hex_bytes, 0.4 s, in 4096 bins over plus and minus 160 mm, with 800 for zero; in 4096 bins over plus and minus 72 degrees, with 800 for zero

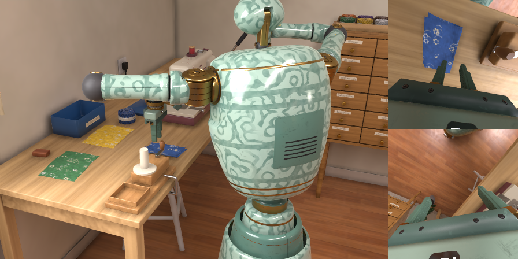R 290 576 1817, 0 100 0, -92 0 -40, 110. L -145 723 1529, 0 100 0, -33 0 -94, 31. Base. Camera 804, 0 41 91, 100 0 0

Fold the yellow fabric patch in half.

8008008008008008000003976637518047FF801AD8800800800
